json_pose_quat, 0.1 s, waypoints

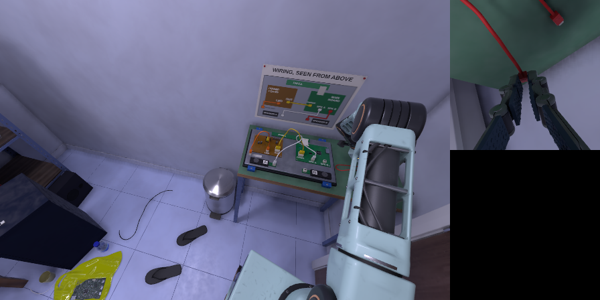R 673 -170 77, 11 -70 -70, 98 -6 21, 11. Base. Camera -14 174 739, 54 32 -78, 51 -86 0
{"arm": {"position": [0.673, -0.170, 0.077], "rotation": [0.326, 0.697, 0.605, -0.205], "gripper": 0.011}, "base": [0.000, 0.000, 0.000]}

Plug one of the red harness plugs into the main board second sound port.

{"arm": {"position": [0.669, -0.163, 0.113], "rotation": [0.330, 0.752, 0.554, -0.135], "gripper": 0.000}}
